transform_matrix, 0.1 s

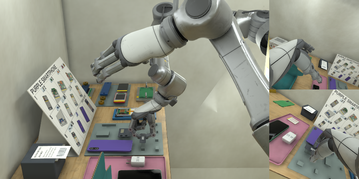R 564 -77 45, 4 12 -99, 100 -6 3, 5, tips 17 35 122, 18 66 123, 7 48 72, -11 45 64. L 612 266 441, 33 -71 -62, -89 -45 5, 104, tips 9 10 133, 25 -112 135, 7 -113 135, -11 -113 131. Base. Camera 580 985 653, 1 -93 -36, -100 1 -4
right matrix: 0.054 0.998 0.041 0.564 0.991 -0.059 0.122 -0.077 0.124 0.034 -0.992 0.045; gripper: 0.005; thumb: 0.017 0.035 0.122; index: 0.018 0.066 0.123; middle: 0.007 0.048 0.072; ring: -0.011 0.045 0.064
left matrix: 0.317 -0.891 0.325 0.612 -0.538 -0.451 -0.712 0.266 0.781 0.051 -0.622 0.441; gripper: 0.104; thumb: 0.009 0.010 0.133; index: 0.025 -0.112 0.135; middle: 0.007 -0.113 0.135; ring: -0.011 -0.113 0.131
base: 0.000 0.000 0.000

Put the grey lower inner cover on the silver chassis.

right matrix: 0.055 0.998 0.036 0.559 0.991 -0.059 0.120 -0.107 0.122 0.029 -0.992 0.060; gripper: 0.000; thumb: 0.017 0.039 0.121; index: 0.019 0.062 0.122; ring: -0.011 0.045 0.063
left matrix: 0.316 -0.891 0.326 0.612 -0.538 -0.452 -0.712 0.265 0.781 0.050 -0.622 0.441
